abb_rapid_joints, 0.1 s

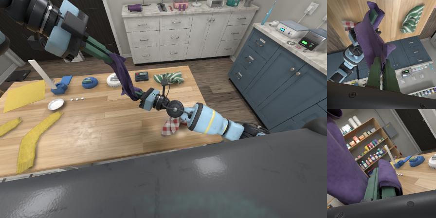R joints 54 24 -60 102 -88 0 -25, 505 72 1028, 49 86 17, 83 -39 -41, 4. L joints 102 41 -57 105 101 -80 -46, 484 92 1191, 15 -62 -77, 90 -24 37, 6. Torso joints 472. Base. Head -10 55. Camera 140 -12 1381, 57 -10 -82, -17 -99 0
T_ROB_R: MoveAbsJ [53.7,24.0,-60.2,102.2,-87.6,-0.5,-25.1], vmax, fine, tool0;
T_ROB_R: g_MoveTo 4.0;
T_ROB_L: MoveAbsJ [101.9,40.5,-57.2,104.8,101.5,-80.1,-46.5], vmax, fine, tool0;
T_ROB_L: g_MoveTo 5.8;
Set_torso [471.8];
Set_base [0.0,0.0,0.0];
Set_head [-9.9,54.9];

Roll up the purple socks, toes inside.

T_ROB_R: MoveAbsJ [54.2,24.3,-60.7,102.2,-88.9,-0.7,-27.2], vmax, fine, tool0;
T_ROB_R: g_MoveTo 0.0;
T_ROB_L: MoveAbsJ [101.9,40.6,-57.2,104.9,101.5,-80.1,-46.5], vmax, fine, tool0;
T_ROB_L: g_MoveTo 7.1;
